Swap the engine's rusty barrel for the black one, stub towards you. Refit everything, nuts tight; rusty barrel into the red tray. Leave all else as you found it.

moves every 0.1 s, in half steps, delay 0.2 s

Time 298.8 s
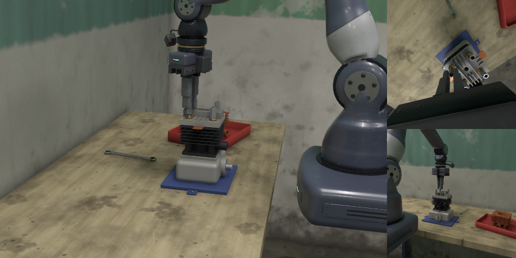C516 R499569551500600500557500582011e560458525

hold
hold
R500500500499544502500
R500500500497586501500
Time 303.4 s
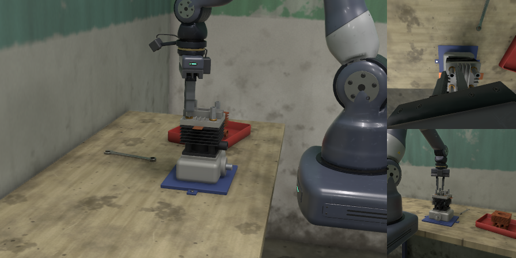C516 R499571551500600500479500598021e559458526

R500500500500392500500
R503498499500394500500
R503498499500394500500
R502500501502394501500
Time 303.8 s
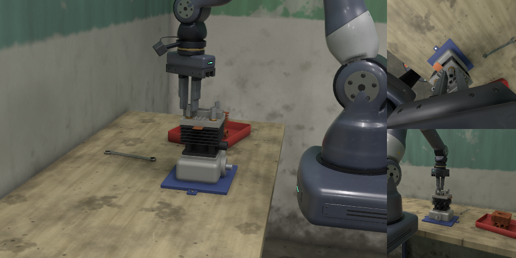C516 R499571551500600500415500553021e559458526

R500500500502394501500
R500500500500394500500
R502498501501394498500
R502498501501396498500
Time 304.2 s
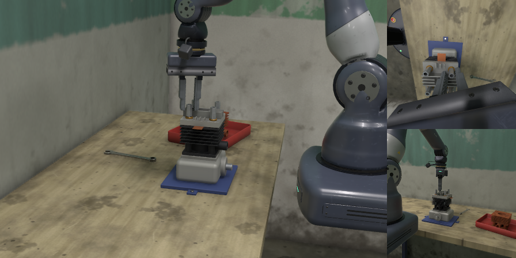C516 R499571551500600500403500475021e559458526

R500500500500394500500
R500500500500392500500
R502500501500394500500
R502498501502394501500
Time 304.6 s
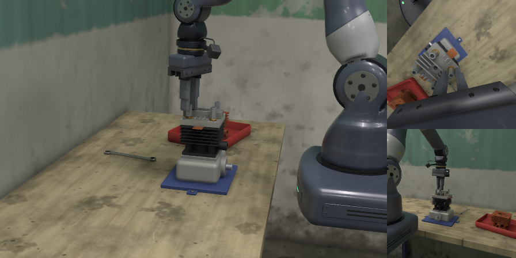C516 R499571551500600500451500413021e559458526

R502498501502392501500
R501498498501392498500
R501500498501394498500
R502500501500394500500
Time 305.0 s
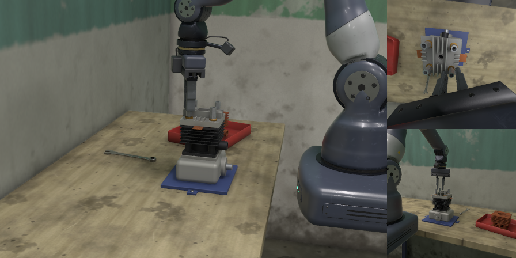C516 R499570551500600500529500404021e559458526

R502500501500394500500
R502500501502394501500
R500498500502394501500
R500498500500394500500
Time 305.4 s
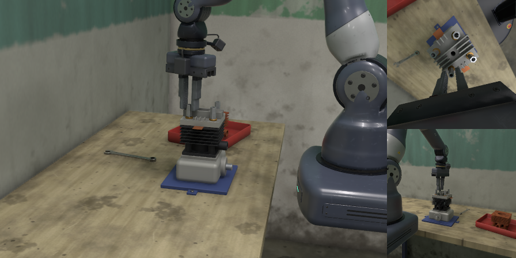C516 R499571551500600500589500454021e559458526

R500500500500400500500
R502500501502438501500
R503498499502478501500
hold
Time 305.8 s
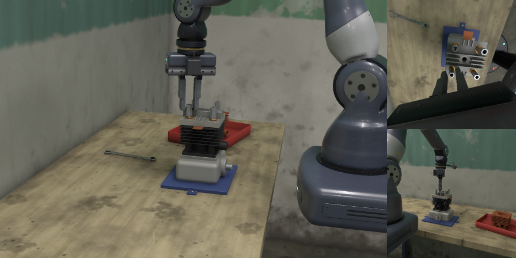C516 R499571551500600500597500526021e559458526

R502500501500500500479
hold
hold
hold
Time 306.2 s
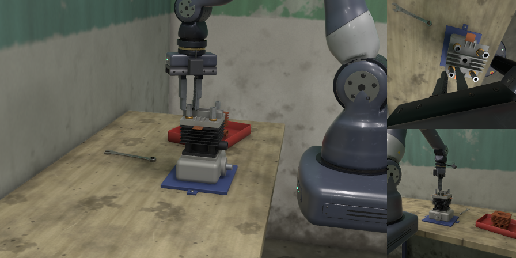C516 R499571551500600500595500530017e559458526

R500500500500508500500
R500500500498546499500
R500500500498584499500
R500500500500600500500
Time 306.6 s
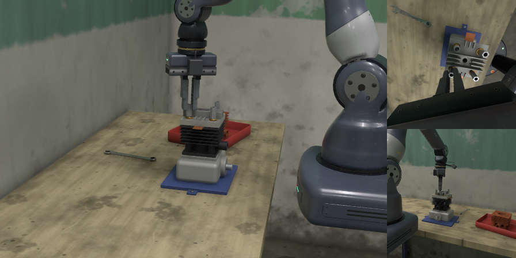C516 R499571551500600500597500523011e559458526

R500500500499604502500
R502500501499606502500
R502500501499606502500
R503500499499606502500
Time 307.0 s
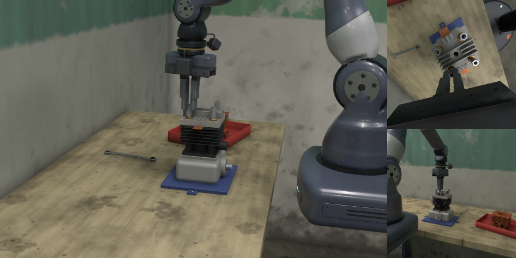C516 R499571551500600500587500450011e559458526

R503500499499606502500
R501500498499606502500
R501500498499606502500
R501500498499604502500
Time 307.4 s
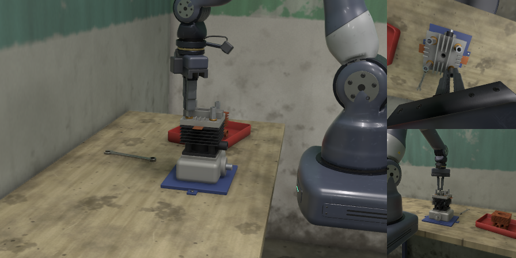C516 R499571551501600500525500403011e559458526

R503500499499606502500
R501500498499606502500
R501500498499604502500
R501500498499606502500
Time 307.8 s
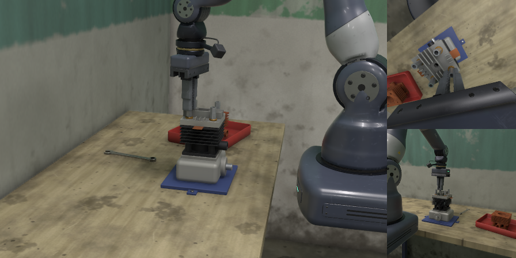C516 R499571551501600500448501415011e559458526

R501500498499606502500
R501500498499606502500
R501500498501606503500
R501500498501606503500
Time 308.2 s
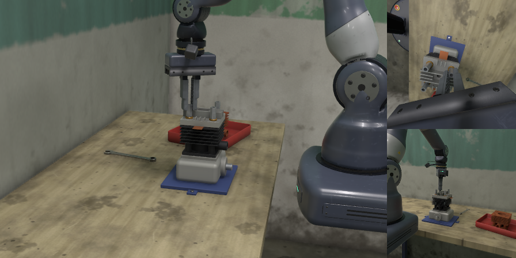C516 R499571551501600500403501477011e558458526

R501500498499606502500
R501500498499606502500
R501500498499606502500
R501500498499606502500
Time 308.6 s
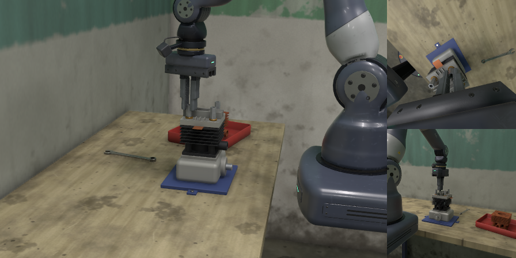C516 R499571551501600500422501562011e558458526

R501500498499604502500
R501500498501604503500
R501500498501600503500
R500500500499568502500
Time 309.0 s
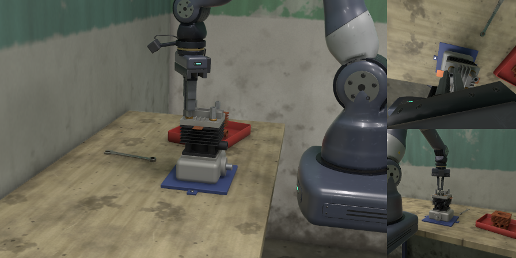C516 R499571551501600500490500599011e558458526

R500500500499532502510
R500500500499510502500
hold
hold
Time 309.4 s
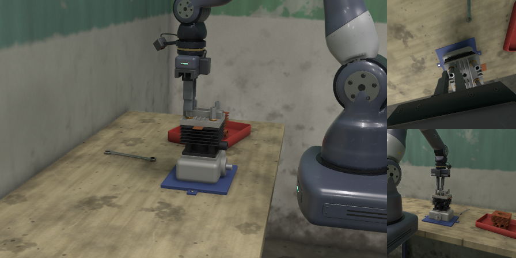C516 R499571551501600500522500598021e558458526

hold
hold
R501498498502456501500
R501498498502410501500
R502498501500394500500
